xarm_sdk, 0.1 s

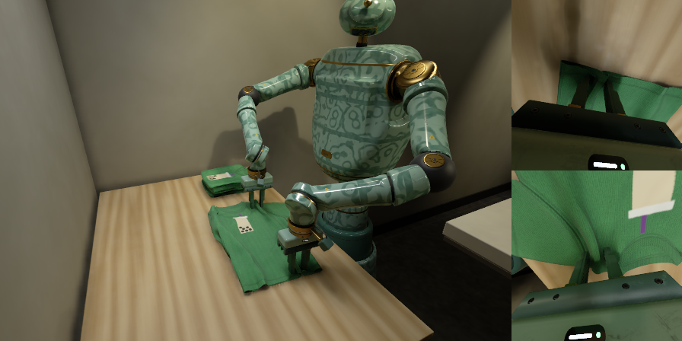R 422 -50 14, 0 0 -100, 100 -7 0, 28. L 464 297 14, 0 -1 -100, 100 -7 0, 28. Base. Camera 824 774 560, -40 -82 -40, -90 43 0
right.set_servo_cartesian([421.8, -50.3, 14.3, 179.8, -0.1, 86.0])
right.set_gripper_position(215)
left.set_servo_cartesian([464.1, 297.2, 14.5, 180.0, 0.3, 85.8])
left.set_gripper_position(217)
base.move(0.0, 0.0, 0.0)

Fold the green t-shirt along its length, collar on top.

right.set_servo_cartesian([426.5, -51.3, 10.9, 179.9, -0.3, 86.0])
right.set_gripper_position(176)
left.set_servo_cartesian([467.2, 297.6, 11.0, 179.9, 0.3, 85.8])
left.set_gripper_position(179)
base.move(0.1, 0.0, 0.0)
